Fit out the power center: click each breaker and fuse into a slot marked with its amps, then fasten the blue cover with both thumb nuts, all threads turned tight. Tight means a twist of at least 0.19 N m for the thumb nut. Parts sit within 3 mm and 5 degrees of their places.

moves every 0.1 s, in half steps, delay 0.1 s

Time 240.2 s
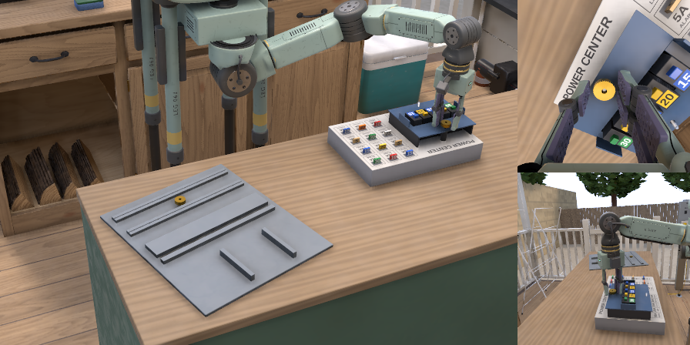C534 R629758692500600500412500548035e572718758

R500498500500378500500
R500500500500378500500
R500500500500378500500e499500501
R500500500499376499500
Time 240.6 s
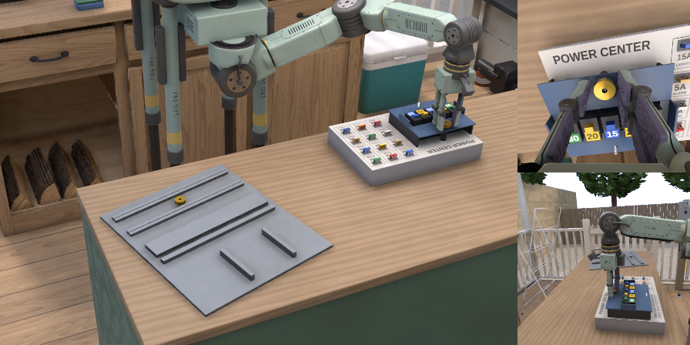C534 R629757692500600500407500463035e570715757

R499502501500378500500
R499500501500376500500e501504501
R499500499500378500500
R500502500500378500500
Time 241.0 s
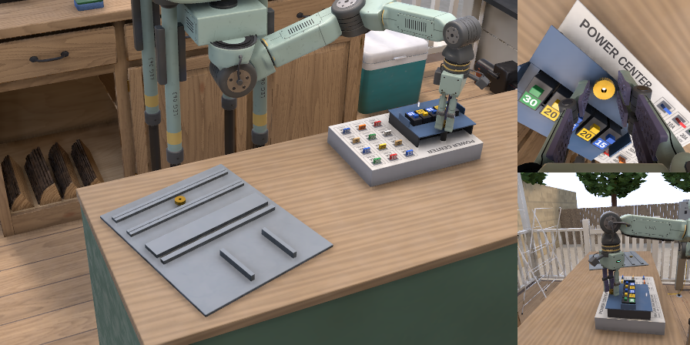C534 R629758692500600500470500405035e570714758

R500498500500380500500e501502501
R500498500500378500500
R500502500500376500500e500500500
R500500500500378500500e501508501
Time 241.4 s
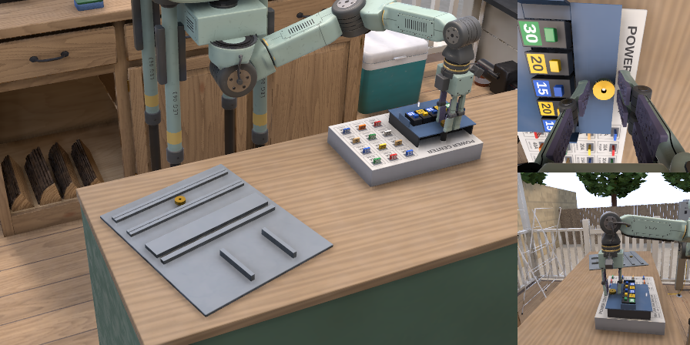C534 R629758692500600500554500416035e570715758

R499500499500378500500
R500500500500378500500
R500498500500380500500e501502501
R500500500500396500500
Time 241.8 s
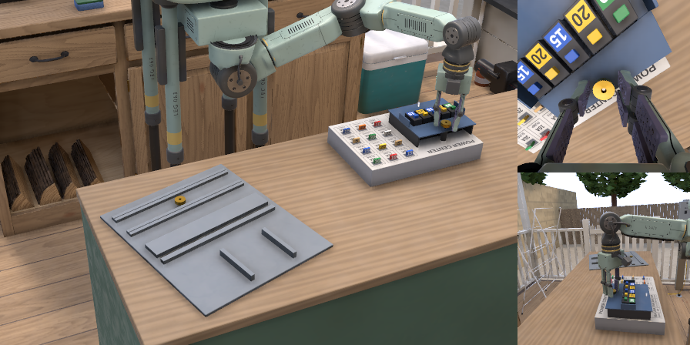C534 R629758692500600500599500488035e570714758

R501502499500422500500e503506500
R500500500500454500500
R500500500500484500466
R500500500
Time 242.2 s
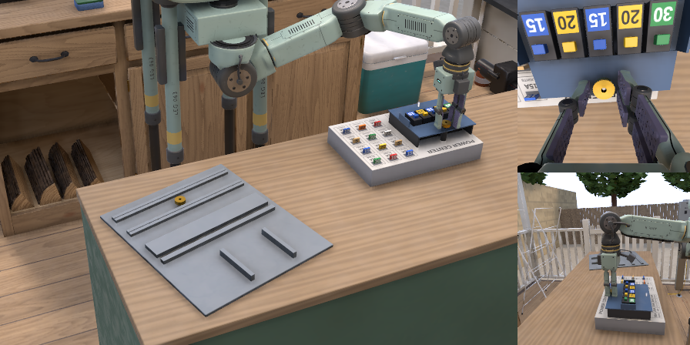C534 R629758692500600500594500535035e570715758

hold
hold
hold
hold
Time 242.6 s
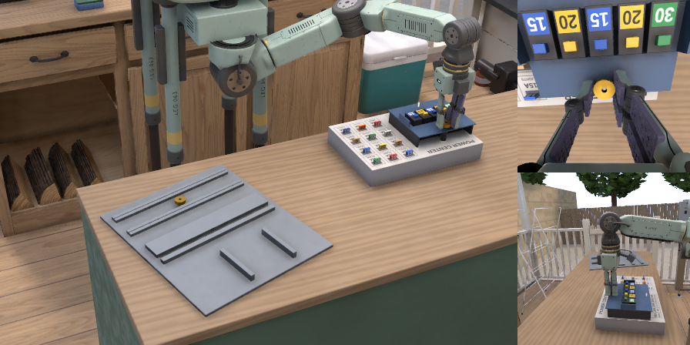C534 R629758691500600500594500535024e570715758

hold
hold
R501500501500504500500
R501500501500528500500
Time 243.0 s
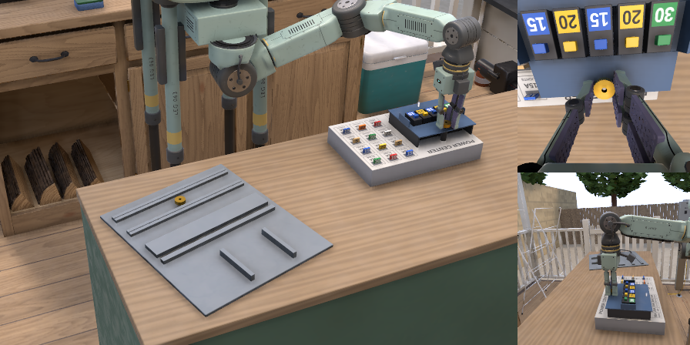C534 R629758691500600500594500534023e570715758

R501500501500558500500
R501500501500590500500
R501500501500612500500
R501500501500620500500
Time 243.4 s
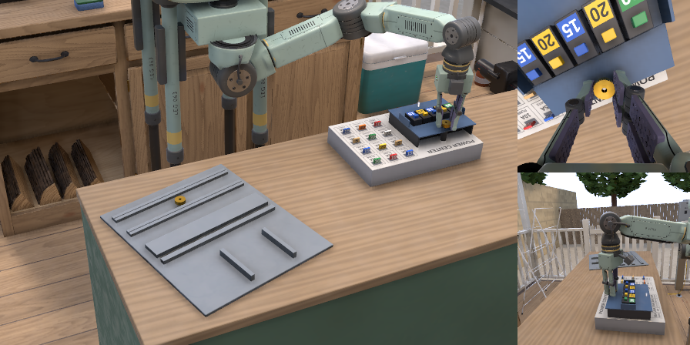C534 R629758692500600500599500488023e571717758

R501500501500624500500
R501500501500624500500
R501500501500626500500
R503500500500622500500
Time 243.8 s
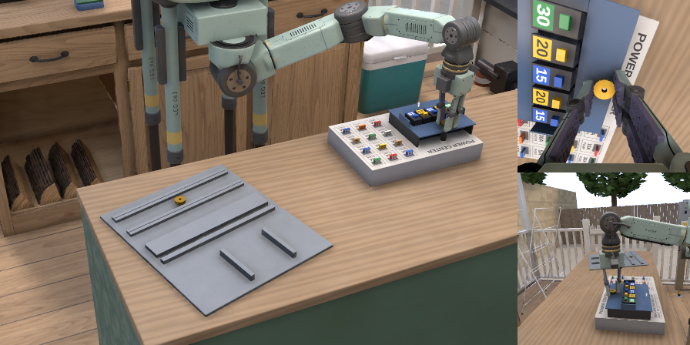C534 R629758692500600500553500415023e572720758

R503500500500622500500
R503500500500626500500
R503500500500624500500
R501500499500624500500e500500497
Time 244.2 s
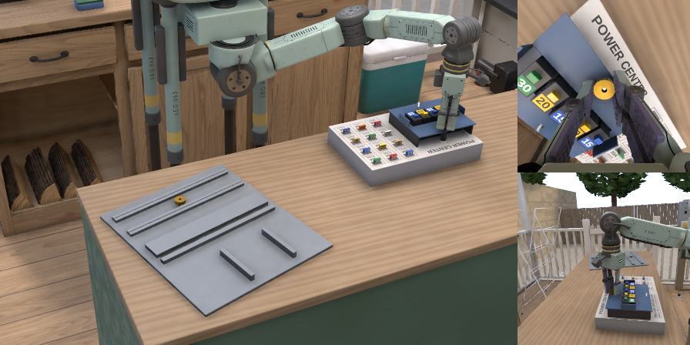C534 R629758692500600500469500405023e573722758

R501500499500622500500
R501500499500622500500
R501500499500624500500
R501500499500624500500
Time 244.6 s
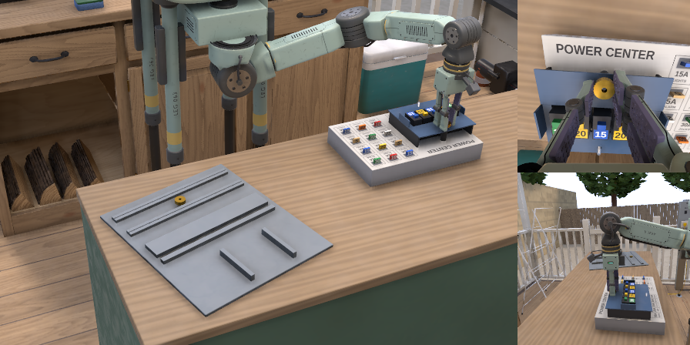C534 R629758692500600500407500462023e573723758

R501500499500624500500e496488502
R501500499500622500500
R499500499500624500500
R499500499500622500500
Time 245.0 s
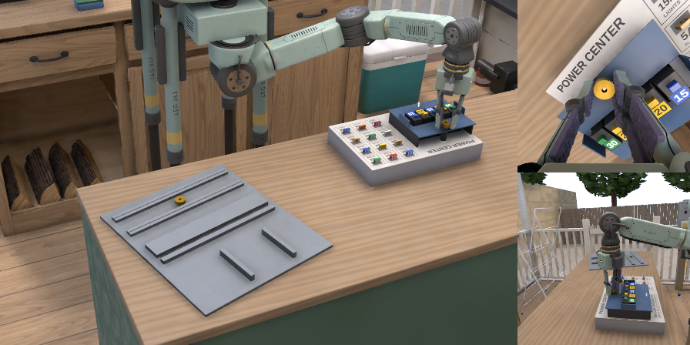C534 R629758692500600500412500548023e573723758

R499500499500622500500
R500500500500622500500e494488503
R500500500500622500500
R500500500500622500500
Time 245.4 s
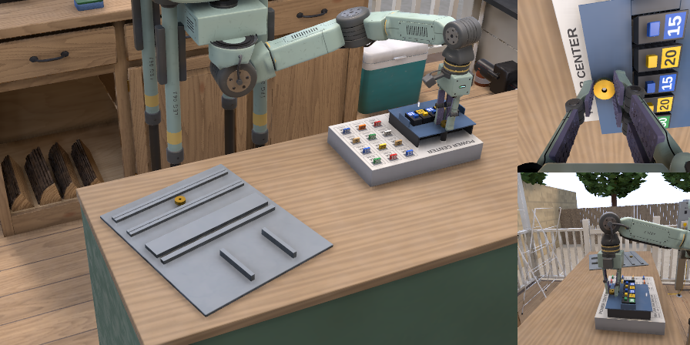C534 R629758692500600500482500598023e573723758

R500500500500618500500
R499500501500604500500
R499500501500580500500
R500500500500548500500
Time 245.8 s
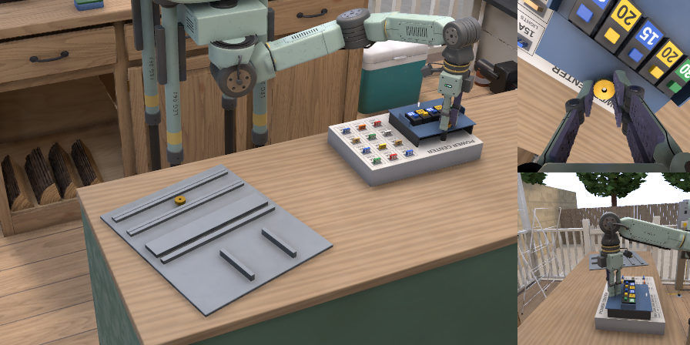C534 R629758691500600500556500583023e574724758

hold
hold
R500500500500500500500
R500500500500500500511
hold
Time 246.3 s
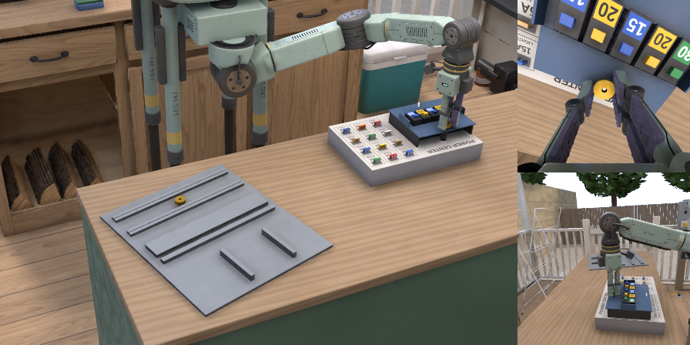C534 R629758691500600500567500574023e574725757

hold
hold
R500500500500496500500
R500500500500470500500
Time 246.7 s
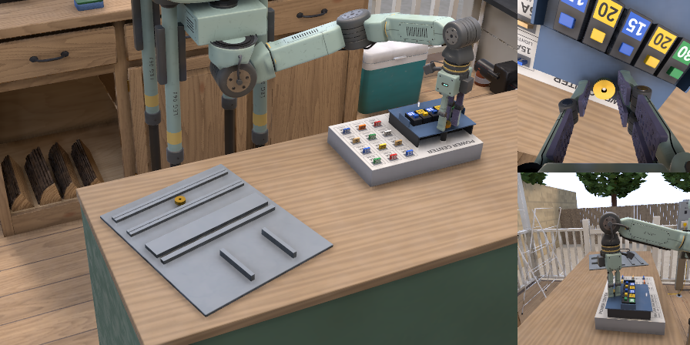C534 R629758691500600500567500574034e574725757

R500500500500440500500
R500500500500410500500
R500500500500392500500
R501500501500380500500
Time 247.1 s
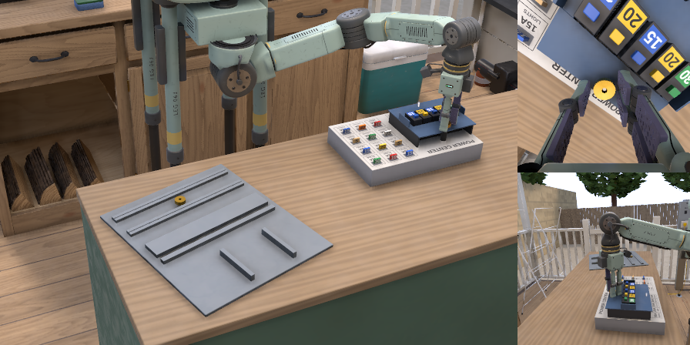C534 R629758691500600500534500594034e574724758

R501500501500376500500
R500500500500376500500e493480502
R500498500500376500500
R500498500500378500500
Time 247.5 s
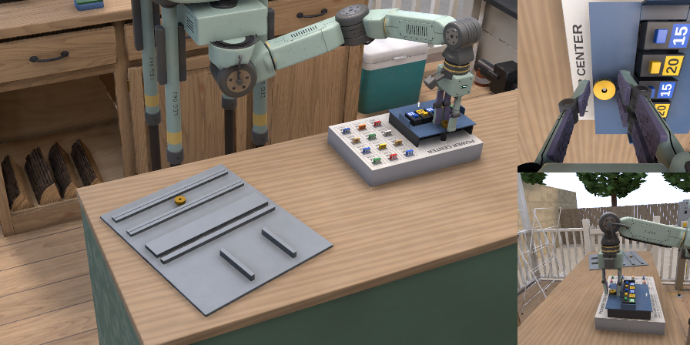C534 R629758691500600500450500587034e573721758

R501500501500380500500
R500500500499380499500
R500500500499378499500
R500500500500380500500
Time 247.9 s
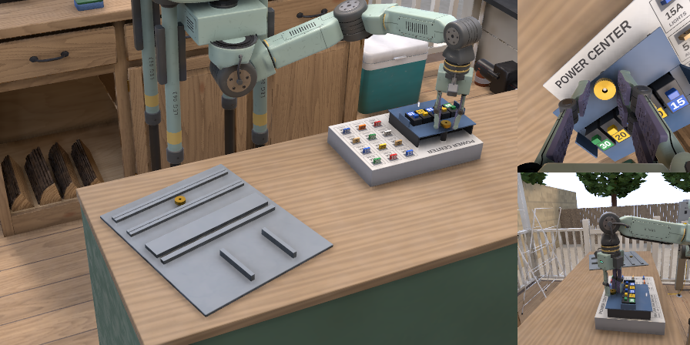C534 R629758692500600500401500516034e571717758

R500500500500376500500
R500500500500376500500e499500501
R499500501500378500500
R500502500499378501500
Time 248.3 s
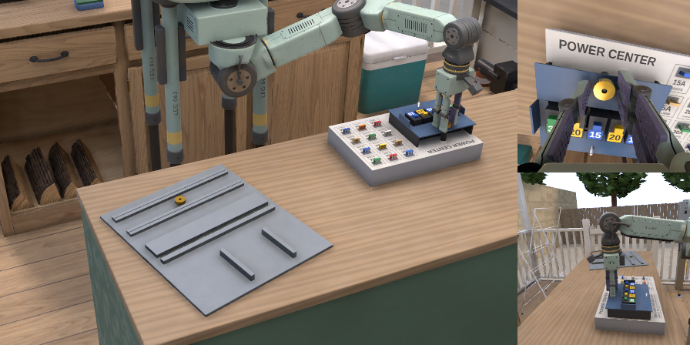C534 R629758692500600500424500435034e570715758

R500500500500378500500e500502500
R500498500500378500500
R500500500500378500500e499498501
R500500500500378500500e501502501
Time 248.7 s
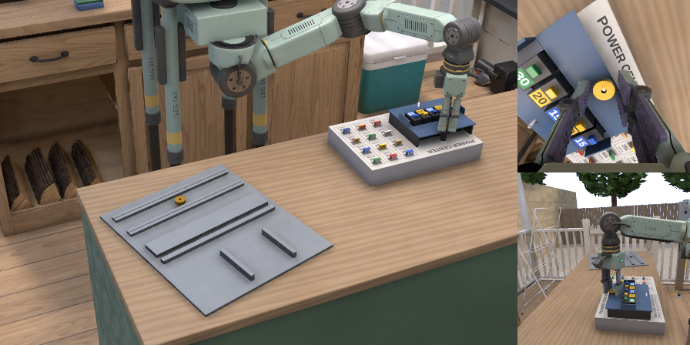C534 R629758692500600500502500400034e570715758

R499500499500378500500e501506501
R499502499500378500500
R500500500500376500500e500500500
R500498500500378500500e501506501
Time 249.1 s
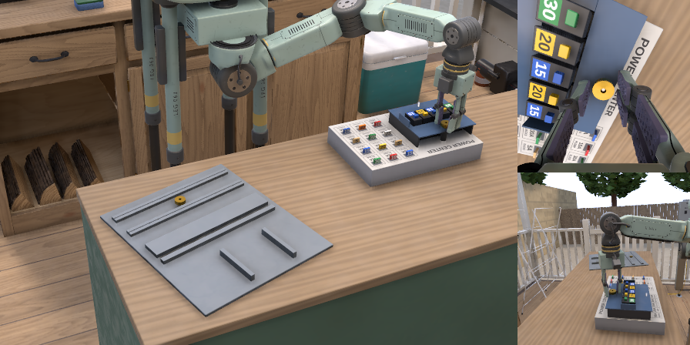C534 R629758692500600500578500437034e570715758

R500500500500382500500
R500500500500396500500
R500500500500420500500e500500500
R500500500500454500500
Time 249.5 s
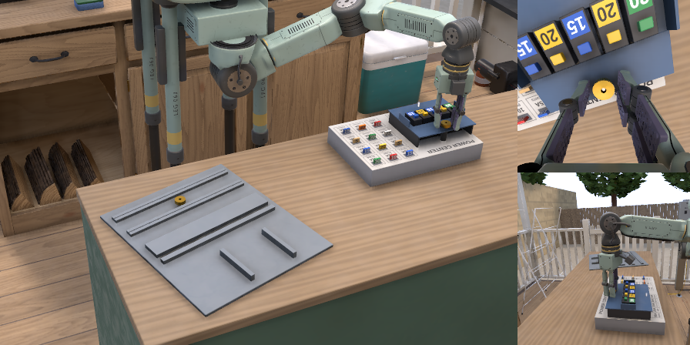C534 R629758692500600500599500514034e570714758

R500502500500482500466
hold
hold
hold
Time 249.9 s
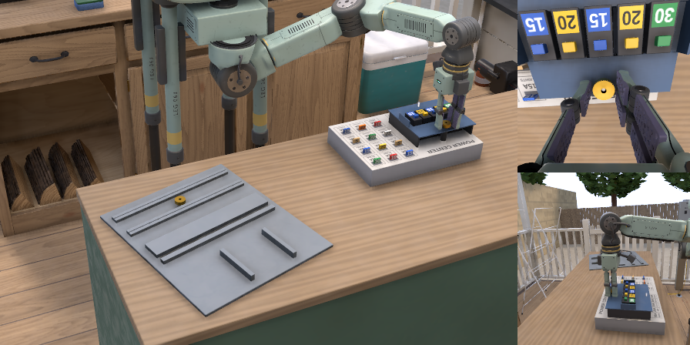C534 R629758692500600500594500535028e570715758

hold
hold
R500500500500506500500
R500498500500530500500
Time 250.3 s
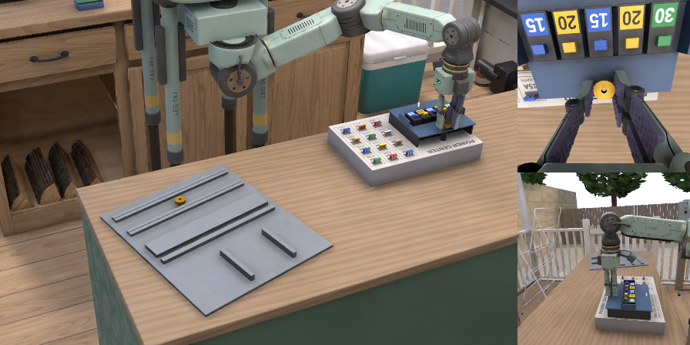C534 R629758692500600500594500535023e570715758

R500498500500558500500
R500500500500590500500
R500500500500610500500
R500500500500620500500
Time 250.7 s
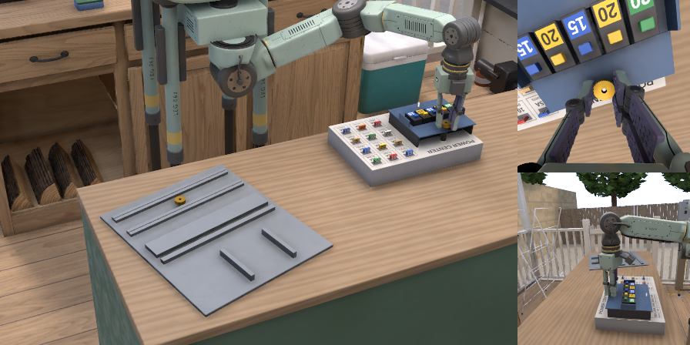C534 R629758692500600500600500497023e571716758

R500500500500624500500
R500500500500622500500
R500500500500622500500
R500500500500620500500
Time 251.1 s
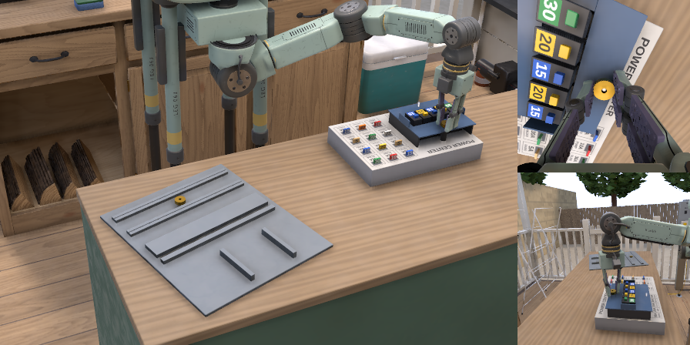C534 R629758692500600500562500421023e572719758

R500500500500620500500
R500500500500624500500
R500500500500624500500
R500500500500620500500
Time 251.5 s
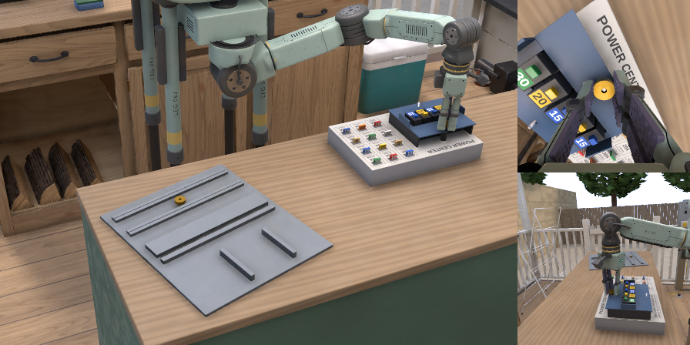C534 R629758692500600500479500402023e573722758

R500500500500622500500e499494499
R500500500500624500500
R500500500500622500500
R500500500500622500500
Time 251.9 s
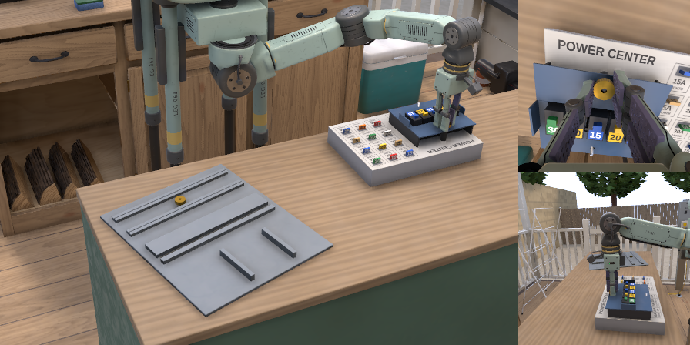C534 R629758692500600500411500454023e573722758

R500500500500624500500e499498501
R500500500500622500500e496488502
R500500500500622500500
R500500500500622500500
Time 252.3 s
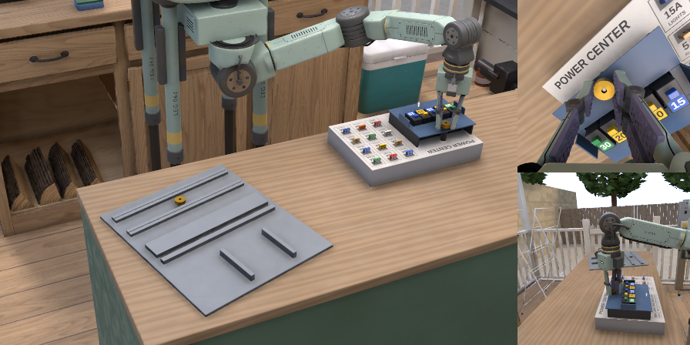C534 R629758692500600500408500539023e573722758

R500500500500624500500
R500500500500622500500e497492500
R500500500500622500500
R500500500500624500500
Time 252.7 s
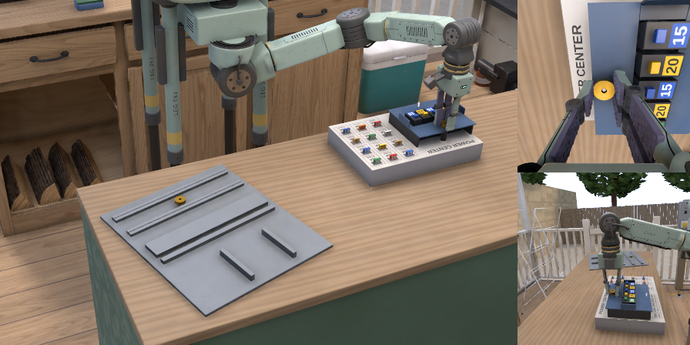C534 R629758692500600500470500596023e573723758

R500500500500618500500
R500500500500604500500
R500500500500580500500
R500500500500546500500
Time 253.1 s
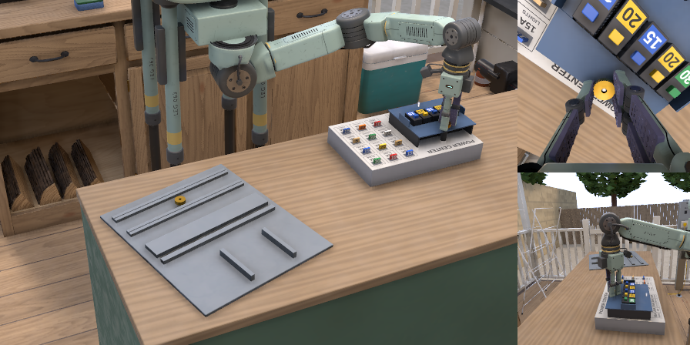C534 R629758692500600500551500586023e574724758

hold
hold
hold
R500500500500500500511
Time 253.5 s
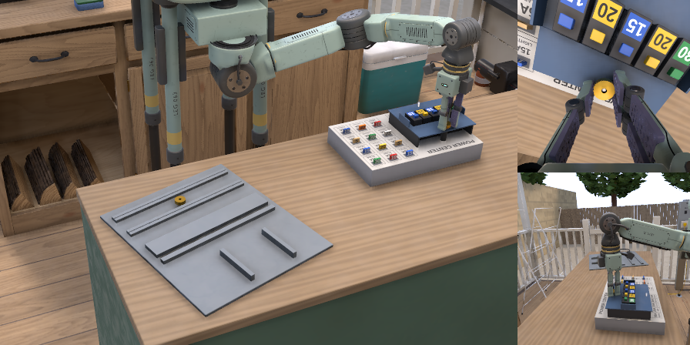C534 R629758692500600500567500574023e574725758

hold
hold
hold
R500500500500486500500
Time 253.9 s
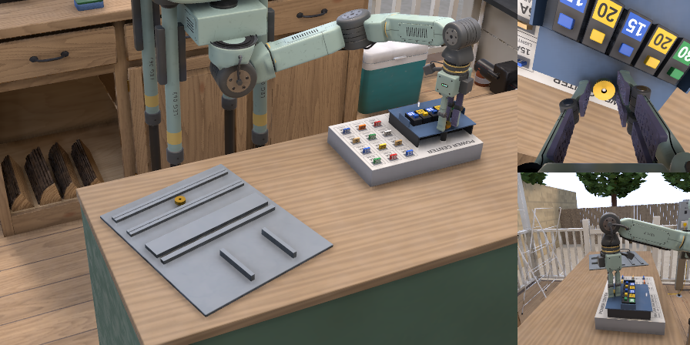C534 R629758692500600500567500574034e574725758

R500500500500462500500
R500500500500434500500
R501500501500408500500
R503500500499398499500
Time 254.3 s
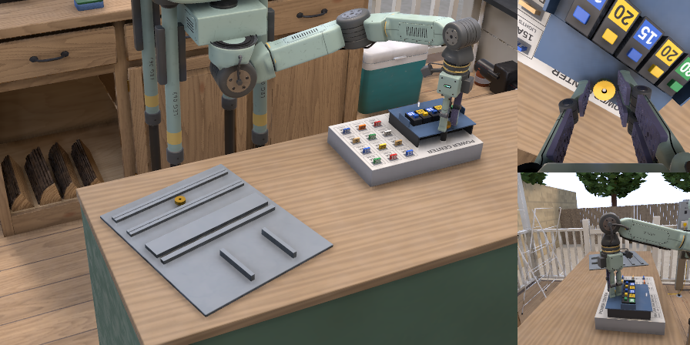C534 R629758692500600500546500589034e574724758

R500500500500392500500
R500500500500392500500e493482502
R500500500500390500500
R500498500500390500500
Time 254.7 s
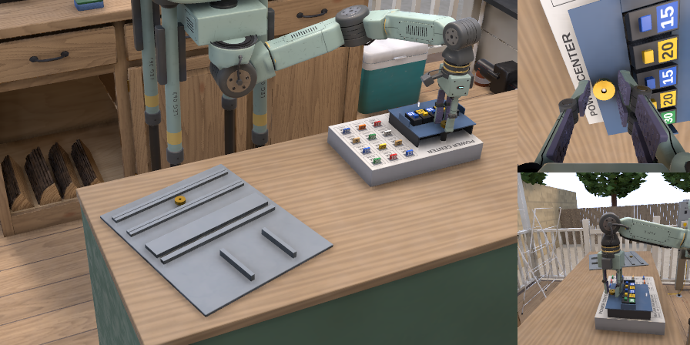C534 R629758692500600500473500596034e573722758

R500500500500394500500
R500500500499390499500
R500500500499390499500
R501500501500392500500
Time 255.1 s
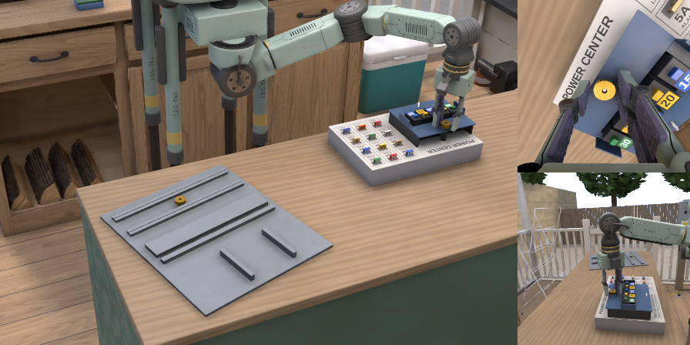C534 R629758691500600500412500548034e572718758

R500500500499392501500
R500500500500394500500
R499500501500390500500
R500498500500400500500e501500499
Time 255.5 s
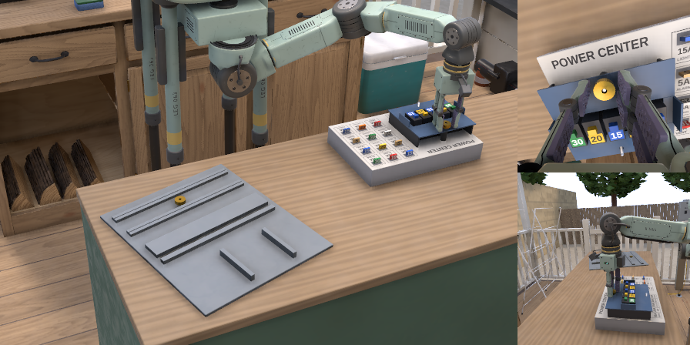C534 R629758692500600500404500473034e570716758

R500500500500418500500
R500502500500446500500
R500500500500474500500
R500498500500492500466
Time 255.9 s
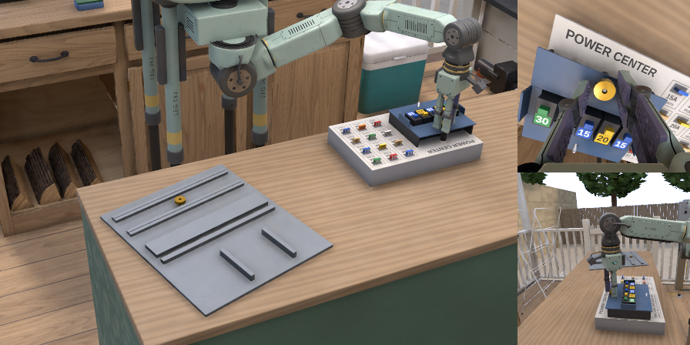C534 R629758692500600500435500424034e570715758

hold
hold
hold
hold
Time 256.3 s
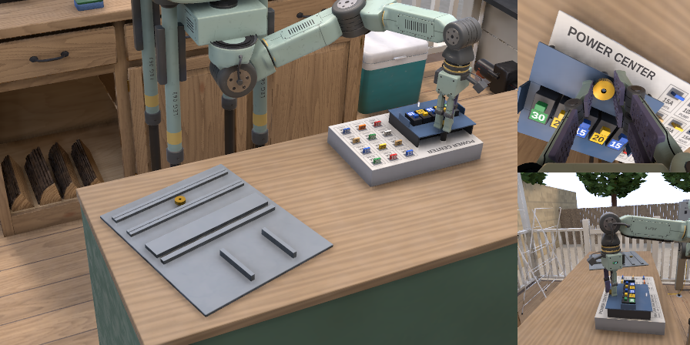C534 R629758692500600500438500422024e570715758

hold
hold
hold
R501500501500514500500
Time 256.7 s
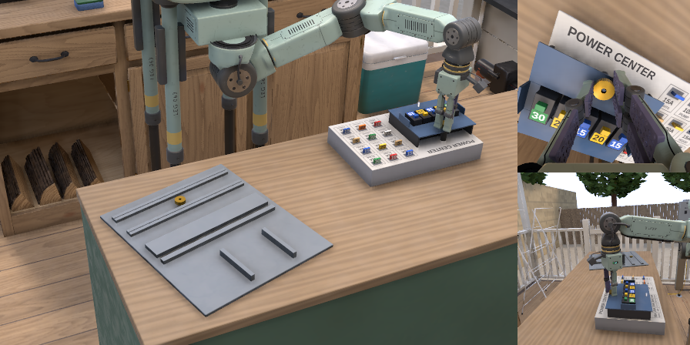C534 R629758692500600500438500422023e570715758

R501500501500540500500
R501500501500568500500
R501500501500590500500
R501500501500604500500
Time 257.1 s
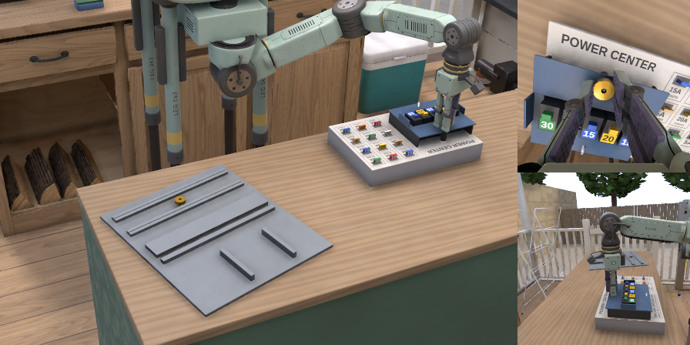C534 R629758692500600500420500440023e571716758

R501500501500608500500
R503500500500612500500
R503500500500610500500
R503500500500610500500
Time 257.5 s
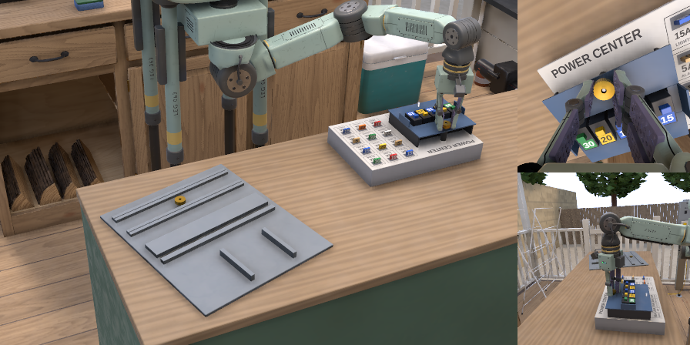C534 R629758692500600500401500512023e572719758

R503500500500612500500
R503500500500610500500
R501500499500610500500
R501500499499610499500
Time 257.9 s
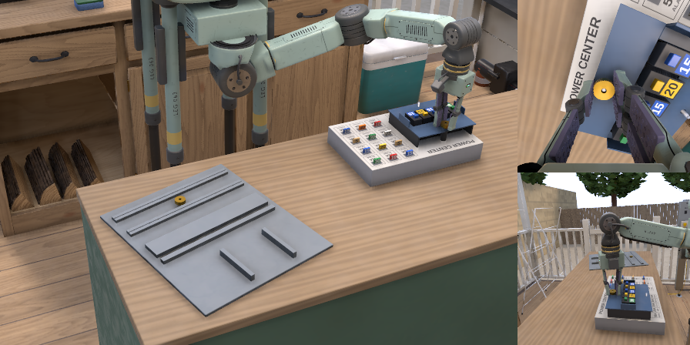C534 R629758692500600500438500578023e573722758

R501500499499612499500
R501500499500612500500e497494500
R500500500501610499500
R500498500501600499500
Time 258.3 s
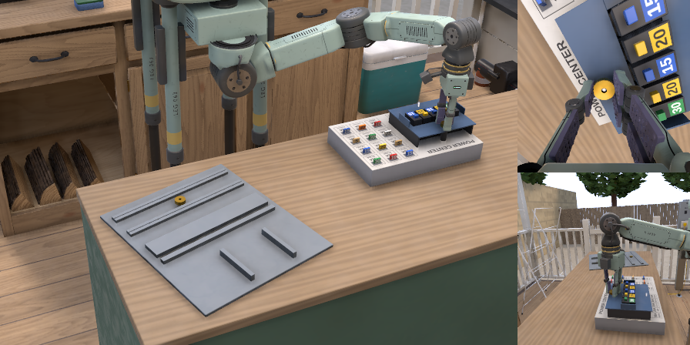C534 R629758692500600500511500599023e573723758

R501498501500586500500
R503498500500560500500
R501498499499528499500
R503498497499510499500
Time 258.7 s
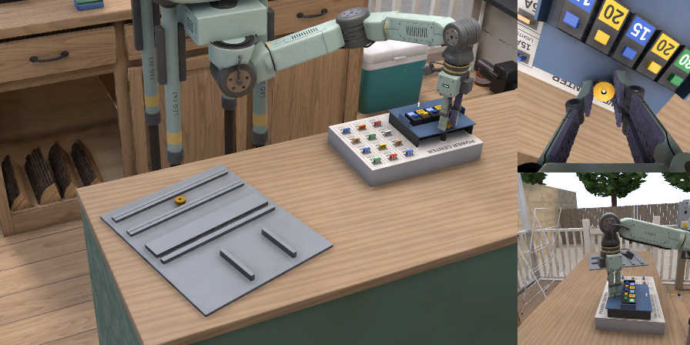C534 R629759692499600501564500577023e574724758

hold
hold
R503498497499502499511
hold
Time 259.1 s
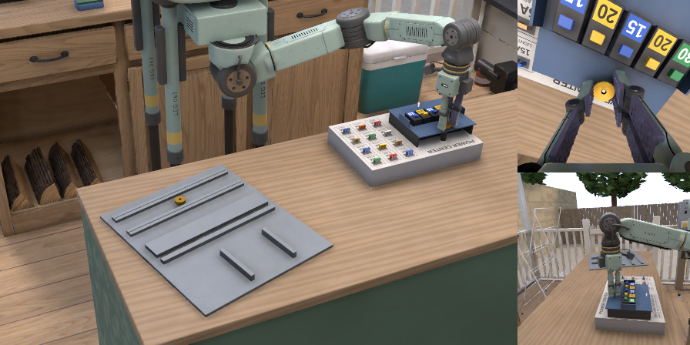C534 R629759692500600500567500574023e574724758

hold
hold
hold
hold
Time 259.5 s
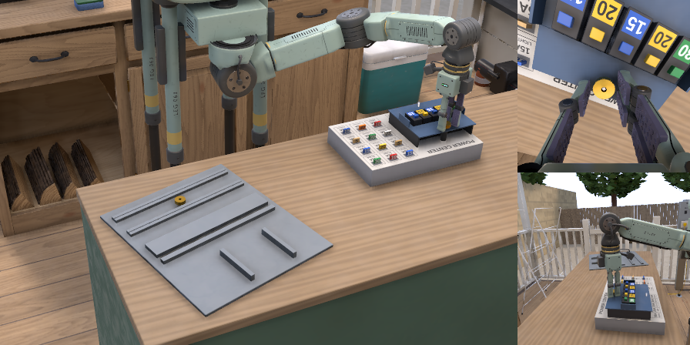C534 R629758691500600500567500574034e574724758

R499490501
R497472500
R481458494500496500500
R451458482500490500500
R421466473500484500504
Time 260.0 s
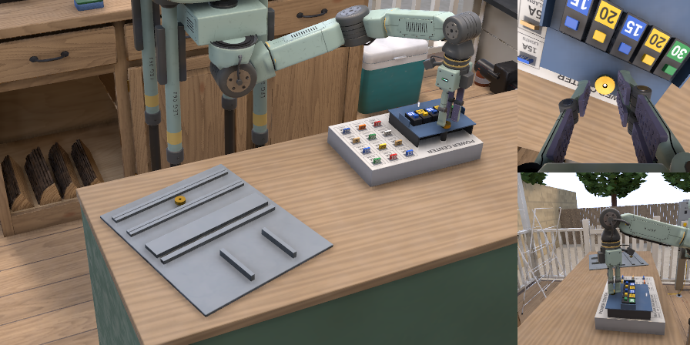C534 R628753691500600500567500575034e573721757

R401480469500482500500e487474520
R395490466500480500500
R394498465500480503500
R391500462500478503500
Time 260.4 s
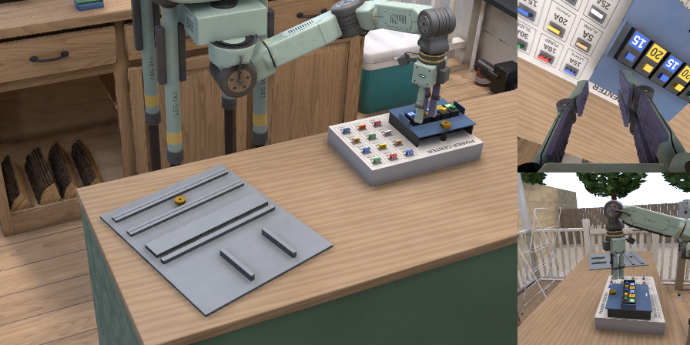C534 R609748685501600500557499582038e570716761

R391500462500478503500
R390500463499480501500e498490493
R390500463499480501500e498490487
R392502463500480503500e503496476
